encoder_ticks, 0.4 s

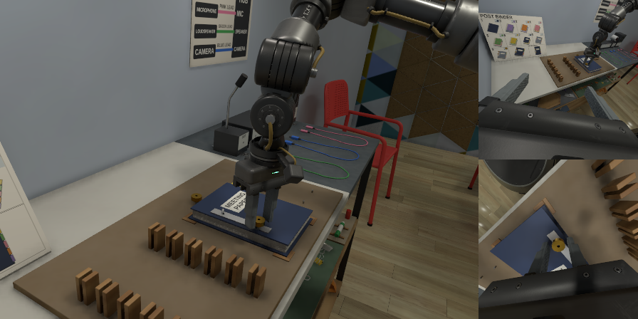R joints 106 15 -129 108 -53 5 -140, 486 -150 63, 0 -1 -100, 65 76 0, 35. L joints -34 61 71 140 -60 27 -97, 357 377 308, 62 -70 -37, -77 -64 -7, 110. Torso joints 732. Base. Camera 448 435 419, 14 -91 -38, -98 -19 9
3259,2214,585,3274,1442,2108,458,35,1667,2741,2852,3638,1361,2350,947,110,732,0,0,2048

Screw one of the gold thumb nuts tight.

3272,2207,560,3283,1469,2108,185,0,1667,2741,2853,3638,1361,2350,947,110,732,0,0,2048
